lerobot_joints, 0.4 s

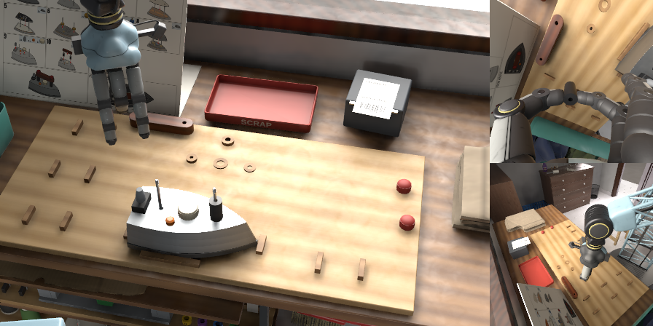R joints -29 58 -67 100 59 66 113, 718 -161 164, -1 0 -100, -98 -18 1, 16, tips 0 -22 157, 30 95 176, 0 17 160, -30 96 176. Torso joints 519. Base. Camera -401 -324 1088, 71 -5 -71, -8 -100 -2
{"j1.pos": -29.4, "j2.pos": 57.7, "j3.pos": -67.1, "j4.pos": 99.9, "j5.pos": 58.5, "j6.pos": 65.6, "j7.pos": 113.2, "grip.pos": 10, "thumb_x.pos": 0.0, "thumb_y.pos": -22.3, "thumb_z.pos": 157.1, "index_x.pos": 30.3, "index_y.pos": 95.2, "index_z.pos": 175.9, "middle_x.pos": 0.0, "middle_y.pos": 16.9, "middle_z.pos": 159.6, "ring_x.pos": -30.3, "ring_y.pos": 96.2, "ring_z.pos": 175.9, "t1.pos": 519.4, "forward.pos": 0.0, "left.pos": 0.0, "turn_left.pos": 0.0}

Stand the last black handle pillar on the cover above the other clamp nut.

{"j1.pos": -32.6, "j2.pos": 52.6, "j3.pos": -74.6, "j4.pos": 113.5, "j5.pos": 57.2, "j6.pos": 64.8, "j7.pos": 116.6, "grip.pos": 1, "thumb_x.pos": 0.0, "thumb_y.pos": -14.9, "thumb_z.pos": 153.7, "index_x.pos": 30.3, "index_y.pos": 95.5, "index_z.pos": 175.5, "middle_x.pos": 0.0, "middle_y.pos": 4.9, "middle_z.pos": 153.9, "ring_x.pos": -30.3, "ring_y.pos": 96.4, "ring_z.pos": 175.5, "t1.pos": 518.5, "forward.pos": 0.0, "left.pos": 0.0, "turn_left.pos": 0.0}
